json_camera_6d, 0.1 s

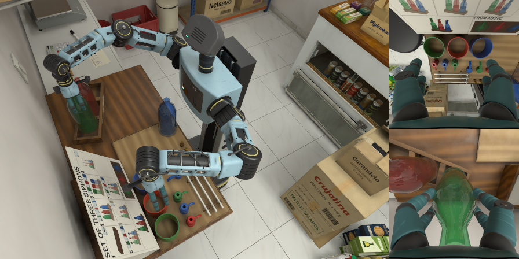R -516 -116 1126, -5 54 84, 49 75 -45, 64, tips 19 -40 131, 19 41 131, -19 41 131, -19 -41 131. L -144 207 899, -6 54 84, -49 -75 44, 112, tips 19 66 131, 19 -66 131, -19 -66 131, -19 66 131. Base. Camera 1165, 7 -54 -84
{"right": {"position": [-0.516, -0.116, 1.126], "rotation": [0.868, -0.390, 0.307, 0.493, 0.745, -0.448], "gripper": 0.064, "thumb": [0.019, -0.040, 0.131], "index": [0.019, 0.041, 0.131], "middle": [-0.019, 0.041, 0.131], "ring": [-0.019, -0.041, 0.131]}, "left": {"position": [-0.144, 0.207, 0.899], "rotation": [-0.867, 0.388, -0.313, -0.495, -0.749, 0.441], "gripper": 0.112, "thumb": [0.019, 0.066, 0.131], "index": [0.019, -0.066, 0.131], "middle": [-0.019, -0.066, 0.131], "ring": [-0.019, 0.066, 0.131]}, "base": [0.000, 0.000, 0.000]}

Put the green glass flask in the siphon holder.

{"right": {"position": [-0.522, -0.116, 1.127], "rotation": [0.867, -0.385, 0.315, 0.494, 0.748, -0.443], "gripper": 0.049, "thumb": [0.019, -0.008, 0.123], "index": [0.019, -0.007, 0.114], "middle": [-0.019, -0.007, 0.114], "ring": [-0.019, 0.007, 0.114]}, "left": {"position": [-0.143, 0.206, 0.899], "rotation": [-0.867, 0.388, -0.314, -0.495, -0.749, 0.440], "gripper": 0.112, "thumb": [0.019, 0.066, 0.131], "index": [0.019, -0.066, 0.131], "middle": [-0.019, -0.066, 0.131], "ring": [-0.019, 0.066, 0.131]}, "base": [0.000, 0.000, 0.000]}
